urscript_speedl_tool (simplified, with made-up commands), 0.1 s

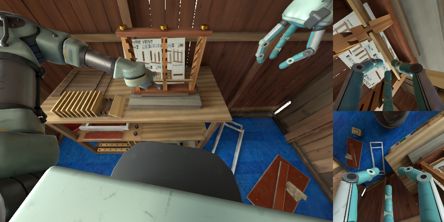R 331 176 336, 1 100 0, -44 1 90, 49, tips 0 -33 147, 28 16 147, -28 16 147. L -102 383 509, 3 66 75, 2 75 -66, 24, tips 0 16 147, 18 -12 147, -18 -12 147. Base. Camera 561, 0 80 61, 100 0 0

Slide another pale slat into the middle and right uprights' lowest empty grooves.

right: speedl(in_tool([0.000, 0.000, 0.000, 0.00, 0.00, 0.00]), a=5)
right: rq_move(168)
right: set_thumb([0.000, 0.000, 0.000])
right: set_index([0.000, 0.000, 0.000])
right: set_middle([0.000, 0.000, 0.000])
left: speedl(in_tool([-0.212, 0.029, -0.017, -0.46, -0.03, -0.85]), a=5)
left: rq_move(207)
left: set_thumb([0.000, 0.000, 0.000])
left: set_index([-0.013, 0.013, 0.008])
left: set_middle([0.013, 0.003, 0.008])
set_base([0.000, 0.000, 0.00])
